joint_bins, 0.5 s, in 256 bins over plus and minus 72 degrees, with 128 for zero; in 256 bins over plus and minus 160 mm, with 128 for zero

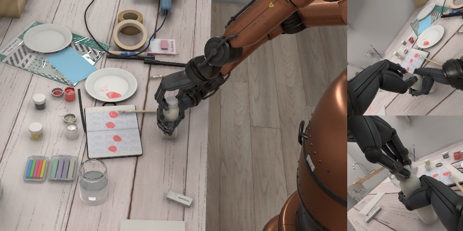R joints 55 101 55 82 17 21 -54, 543 -21 67, -8 98 -18, 100 8 0, 0, tips 13 36 100, 18 42 102, 5 37 100, -10 38 99. L joints -53 71 -40 97 -5 -1 42, 542 -58 125, 0 -1 -100, -100 0 0, 14, tips 29 -30 101, 17 -60 105, 2 -55 104, -11 -53 102. Torso joints 153. Camera 538 1020 1111, 0 -72 -69, -100 -6 6

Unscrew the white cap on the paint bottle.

127 128 128 127 128 128 128 0 128 128 128 128 128 128 128 128 128 128 128 128 140 121 139 128 114 121 114 59 135 151 138 129 103 137 126 118 132 127 124 129 128
